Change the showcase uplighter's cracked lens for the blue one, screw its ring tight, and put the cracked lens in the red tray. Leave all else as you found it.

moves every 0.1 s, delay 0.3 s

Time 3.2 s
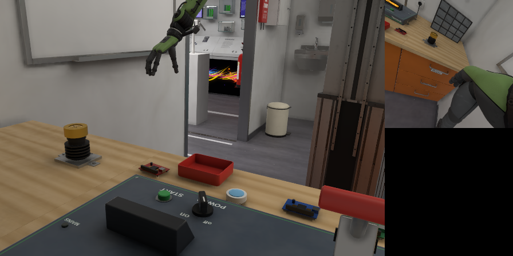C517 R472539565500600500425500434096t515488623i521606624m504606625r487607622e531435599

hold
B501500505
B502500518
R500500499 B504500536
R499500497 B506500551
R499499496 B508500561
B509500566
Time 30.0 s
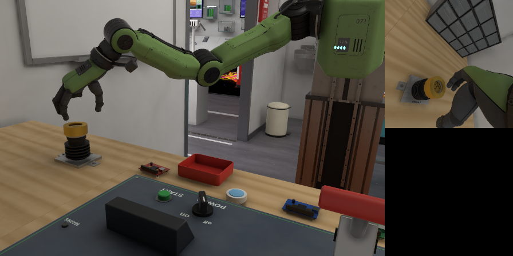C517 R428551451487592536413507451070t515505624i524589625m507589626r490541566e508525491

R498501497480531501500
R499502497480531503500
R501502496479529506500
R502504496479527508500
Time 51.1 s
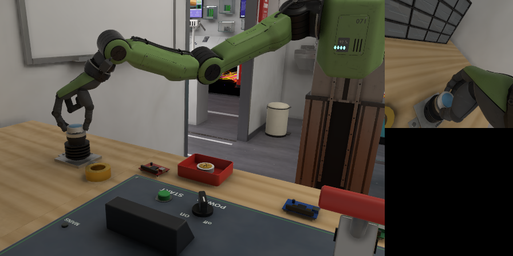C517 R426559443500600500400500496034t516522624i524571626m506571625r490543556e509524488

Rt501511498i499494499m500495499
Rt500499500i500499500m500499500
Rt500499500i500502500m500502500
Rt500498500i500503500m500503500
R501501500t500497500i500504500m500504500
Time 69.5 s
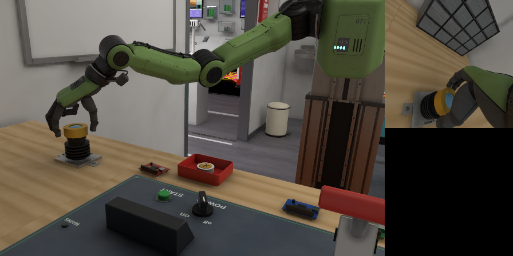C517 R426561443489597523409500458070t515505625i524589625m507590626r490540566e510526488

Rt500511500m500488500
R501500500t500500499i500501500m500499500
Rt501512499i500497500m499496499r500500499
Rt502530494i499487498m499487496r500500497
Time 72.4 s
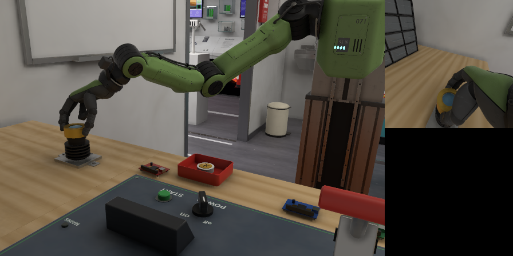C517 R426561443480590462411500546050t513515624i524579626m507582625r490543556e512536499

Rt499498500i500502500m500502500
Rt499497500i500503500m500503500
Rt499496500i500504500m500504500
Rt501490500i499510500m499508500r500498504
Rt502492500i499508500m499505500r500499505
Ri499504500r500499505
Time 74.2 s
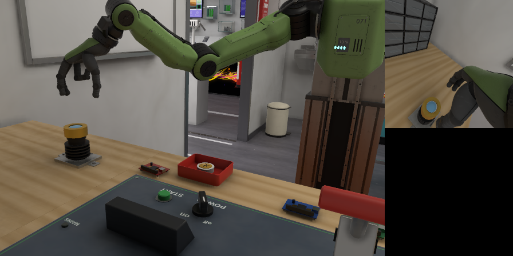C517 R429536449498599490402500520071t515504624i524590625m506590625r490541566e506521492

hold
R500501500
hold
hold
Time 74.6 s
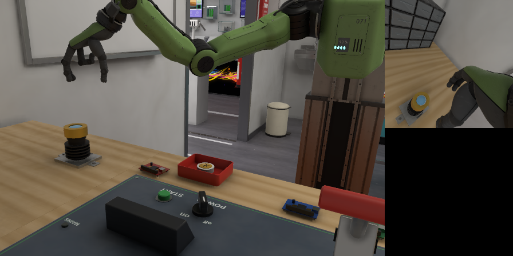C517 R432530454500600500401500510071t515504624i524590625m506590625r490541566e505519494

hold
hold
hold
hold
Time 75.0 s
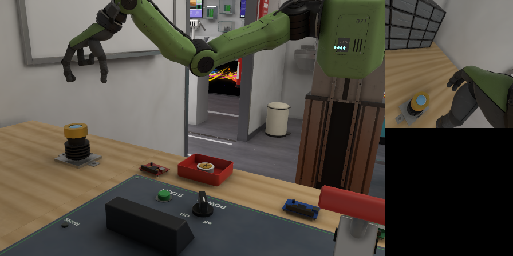C517 R432530454500600500401500510071t515504624i524590625m506590625r490541566e505519494

hold
hold
hold
hold
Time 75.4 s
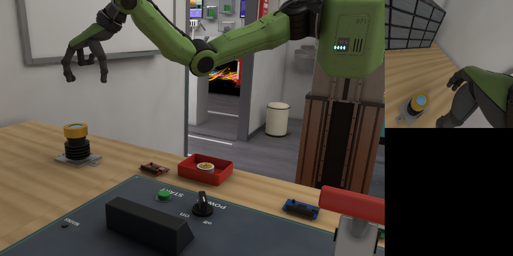C517 R432530454500600500401500510071t515504624i524590625m506590625r490541566e505519494

done
